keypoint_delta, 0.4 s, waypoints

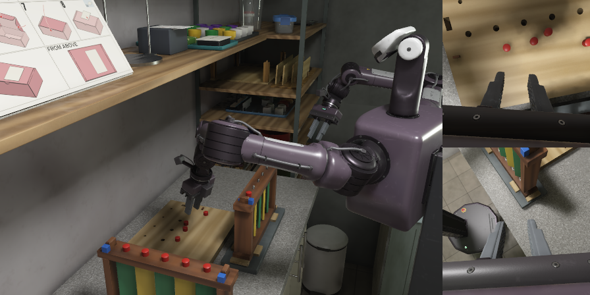R 358 533 1458, -47 79 -40, -65 0 76, 30. L -95 670 1154, -22 96 17, 60 0 80, 32. Base. Camera 828, 0 37 93, 100 0 0

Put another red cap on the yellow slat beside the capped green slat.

R500501500 L440598508510499506498499517 B500500500
